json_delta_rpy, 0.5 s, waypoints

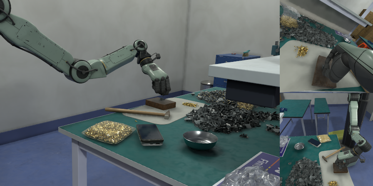R 736 282 53, 19 3 -98, 45 -89 6, 0, tips 22 48 128, 26 64 130, 8 53 78, -14 51 69. Camera 554 -1070 370, 5 97 -22, 100 -4 4

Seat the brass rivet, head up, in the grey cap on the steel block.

{"arm": {"position": {"x": -3.1, "y": -2.1, "z": -4.0}, "rotation": {"roll": 1.4, "pitch": 7.8, "yaw": 0.6}, "thumb": {"thumb_x": 0.1, "thumb_y": 2.1, "thumb_z": -1.0}, "index": {"index_x": -0.2, "index_y": -2.7, "index_z": -1.0}, "middle": {"middle_x": 0.0, "middle_y": 0.0, "middle_z": -0.1}, "ring": {"ring_x": 0.0, "ring_y": -0.8, "ring_z": 0.5}}}
